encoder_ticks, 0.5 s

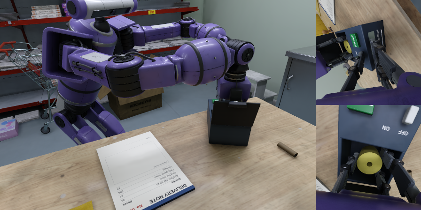R joints 111 55 -68 75 -91 94 -58, 702 -130 945, 0 0 -100, 98 22 0, 51. L joints 111 68 -80 92 -57 45 -133, 680 9 970, 15 -69 -70, -15 69 -71, 23. Torso joints 370. Camera 711 -760 1346, -36 80 -48, 92 38 -5
3316,2673,1278,2898,1017,3119,1389,51,3315,2818,1140,3092,1402,2557,540,23,370

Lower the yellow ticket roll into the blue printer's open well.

3309,2672,1276,2898,1013,3110,1394,63,3314,2812,1137,3087,1399,2556,541,15,370
